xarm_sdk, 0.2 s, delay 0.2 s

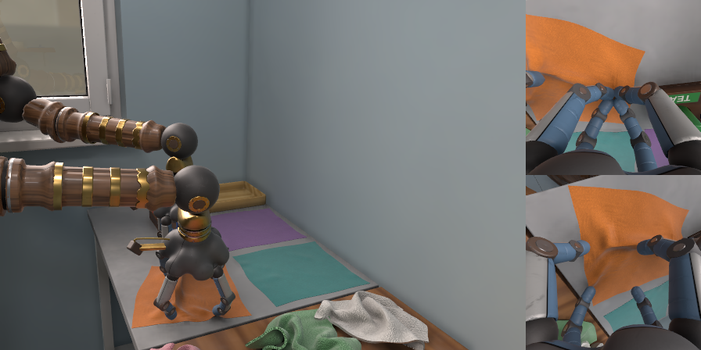R 393 -310 825, 18 33 -93, 94 22 26, 108, tips 0 -64 179, 64 0 179, 0 63 179, -64 0 179. L 456 -162 824, -2 -5 -100, -38 92 -4, 7, tips 0 14 177, 11 1 176, 0 -12 177, -13 0 176. Base. Camera -47 -1023 1341, 63 72 -30, 76 -65 3
right.set_servo_cartesian([393.1, -310.3, 825.5, 164.3, -15.4, 107.7])
right.set_gripper_position(469)
right.move_thumb(0.0, -64.0, 178.6)
right.move_index(63.6, 0.5, 178.5)
right.move_middle(-0.2, 63.4, 178.6)
right.move_ring(-63.5, 0.1, 178.8)
left.set_servo_cartesian([456.1, -162.2, 824.3, -177.8, -2.2, -157.5])
left.set_gripper_position(31)
left.move_thumb(0.0, 14.3, 177.3)
left.move_index(11.4, 0.5, 175.6)
left.move_middle(-0.1, -12.5, 176.5)
left.move_ring(-12.6, -0.2, 175.9)
base.move(0.0, 0.0, 0.0)

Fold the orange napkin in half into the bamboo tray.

right.set_servo_cartesian([400.4, -298.0, 823.1, 164.2, -15.5, 107.7])
right.set_gripper_position(411)
right.move_thumb(0.0, -57.8, 178.7)
right.move_index(57.2, 0.5, 178.6)
right.move_middle(-0.2, 57.0, 178.7)
right.move_ring(-57.4, 0.1, 178.2)
left.set_servo_cartesian([456.2, -162.3, 824.0, -177.8, -2.2, -157.5])
left.set_gripper_position(0)
left.move_thumb(0.0, 12.5, 176.4)
left.move_index(10.8, -0.5, 175.3)
left.move_middle(-0.1, -10.1, 175.4)
left.move_ring(-10.8, -0.1, 175.0)
base.move(-0.1, 0.1, 0.0)
